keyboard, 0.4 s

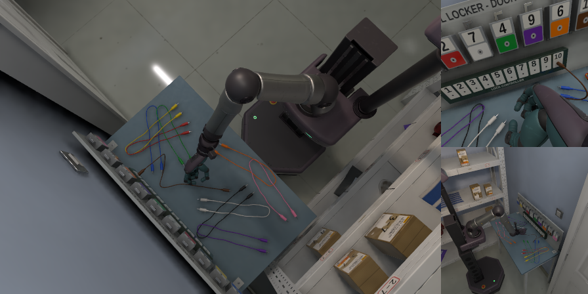R -89 1397 65, 23 64 -73, -96 2 -28, 8, tips 17 30 106, 18 64 108, 6 43 74, -10 41 66, -21 39 60. Base. Camera 1497, 0 99 15, 100 0 0

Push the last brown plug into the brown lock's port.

> d44 f22 s13 i8 q36 j9
